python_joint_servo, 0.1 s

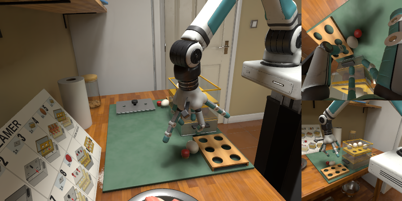R joints -24 36 98 -4 58 107, 530 198 122, -16 -14 -98, 17 -98 11, 60, tips 0 -38 146, 112 -36 129, 22 31 146, -22 31 147, -113 -37 129. Torso joints 773. Base. Camera 751 756 459, -14 -91 -38, -99 16 -4
arm.servo_j([-0.427, 0.632, 1.706, -0.070, 1.007, 1.876])
arm.gripper.move(0.060)
arm.move_thumb(0.000, -0.038, 0.146)
arm.move_index(0.112, -0.036, 0.129)
arm.move_middle(0.022, 0.031, 0.146)
arm.move_ring(-0.022, 0.031, 0.147)
arm.move_little(-0.113, -0.037, 0.129)
torso.move(0.773)
base.move(0.000, 0.000, 0.000)

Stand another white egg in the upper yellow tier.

arm.servo_j([-0.427, 0.683, 1.699, -0.059, 0.961, 1.946])
arm.move_thumb(0.000, -0.037, 0.146)
arm.move_ring(-0.021, 0.030, 0.147)
arm.move_little(-0.113, -0.037, 0.130)
